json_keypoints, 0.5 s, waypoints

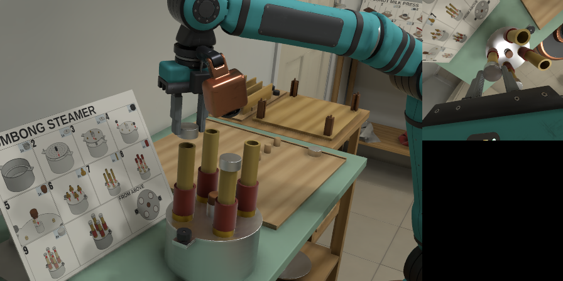R 501 585 1117, 0 0 -100, -55 -84 0, 38. Camera -23 1442 1514, 45 -81 -39, -86 -51 7
{"arm": {"points": [500.8, 584.7, 1236.5, 517.3, 609.4, 1116.6, 485.3, 560.4, 1116.4]}}

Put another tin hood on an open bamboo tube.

{"arm": {"points": [499.3, 585.5, 1218.1, 513.1, 606.1, 1098.2, 486.4, 565.3, 1098.0]}}
